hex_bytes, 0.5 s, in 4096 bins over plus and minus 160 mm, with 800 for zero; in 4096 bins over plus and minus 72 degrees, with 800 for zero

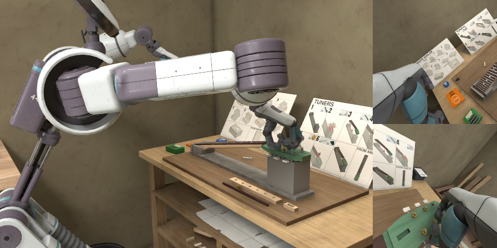R 317 396 1253, 6 100 -4, 87 -8 -49, 6, tips 24 39 133, 26 77 135, 9 54 93. L -82 215 1881, 1 100 0, -94 0 -35, 42, tips 22 -16 147, 21 -101 148, 9 -55 93. Base. Camera 566, -1 23 97, 100 4 0

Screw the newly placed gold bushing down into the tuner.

82D8168077FF86E252FE48018187FA8037DD7F67F87FF7EE800800800800800800A68800800800800800800800800800800800800
